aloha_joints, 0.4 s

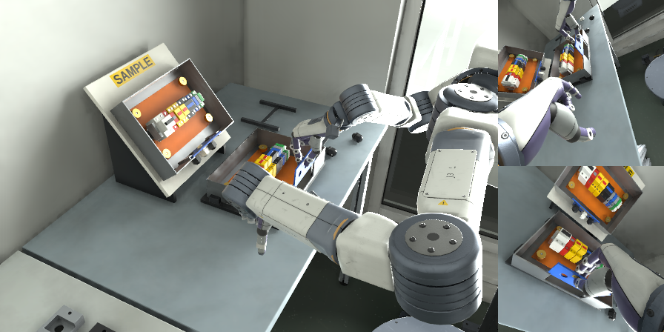R joints 42 -1 -69 105 4 -100 60, 445 133 121, 6 0 -100, 97 23 6, 0, tips 14 39 124, 23 52 126, 5 53 125, -10 43 56, -22 42 51. L joints 92 112 -107 119 114 -54 -61, 322 426 152, 1 0 -100, -57 82 0, 44, tips 15 -6 124, 15 -87 125, 6 -43 74, -10 -40 66, -21 -39 60. Torso joints 730. Base. Camera -140 972 837, 55 -60 -59, -73 -68 0
[1.613, 1.949, -1.872, 2.083, 1.989, -0.947, -1.056, 0.46, 0.015, -0.006, 0.124, 0.015, -0.087, 0.125, 0.006, -0.043, 0.074, -0.010, -0.040, 0.066, -0.021, -0.039, 0.060, 0.728, -0.025, -1.211, 1.841, 0.070, -1.744, 1.047, 0.00, 0.014, 0.039, 0.124, 0.023, 0.052, 0.126, 0.005, 0.053, 0.125, -0.010, 0.043, 0.056, -0.022, 0.042, 0.051, 0.730, 0.000, 0.000, 0.000]

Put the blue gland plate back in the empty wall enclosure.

[1.613, 1.950, -1.873, 2.084, 1.989, -0.947, -1.057, 0.46, 0.015, -0.006, 0.124, 0.015, -0.087, 0.125, 0.006, -0.044, 0.074, -0.010, -0.040, 0.066, -0.021, -0.039, 0.059, 0.742, -0.012, -1.238, 1.832, 0.087, -1.725, 1.077, 0.00, 0.016, 0.057, 0.117, 0.021, 0.039, 0.121, 0.005, 0.044, 0.120, -0.010, 0.044, 0.056, -0.021, 0.041, 0.051, 0.730, 0.000, 0.000, 0.000]
